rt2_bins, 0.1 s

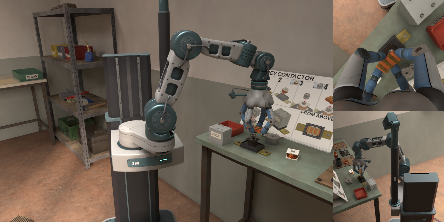R 233 459 97, 0 0 -100, -45 89 0, 23, tips 0 -22 156, 35 0 157, 0 20 157, -35 0 157. Base. Camera 1093 -85 496, -93 20 -32, 22 98 -2

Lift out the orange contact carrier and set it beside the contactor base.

0 144 128 123 128 128 128 242 128 128 128 128 128 128 128 128 128 128 128 128 128 128 128
